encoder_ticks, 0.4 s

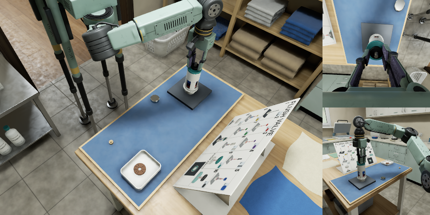R joints 32 117 -74 97 -61 101 150, 652 184 192, 1 -1 -100, -98 -19 0, 32. Torso joints 618. Base. Camera 1074 -384 804, -44 41 -80, 64 77 5
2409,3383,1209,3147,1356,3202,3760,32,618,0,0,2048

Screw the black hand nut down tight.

2408,3383,1207,3142,1360,3201,3769,62,618,0,0,2048
